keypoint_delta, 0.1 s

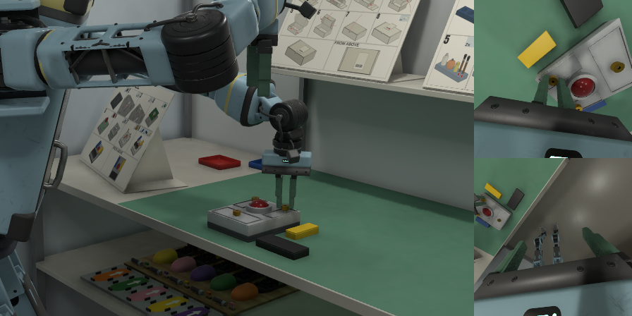R 41 190 1355, 0 100 0, 14 0 -99, 110. L 125 518 1718, 0 100 1, -99 0 14, 18. Base. Camera 1362, 0 23 97, 100 -2 0

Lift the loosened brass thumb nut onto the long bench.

R500500500 L500500500507500483493500516 B500500500
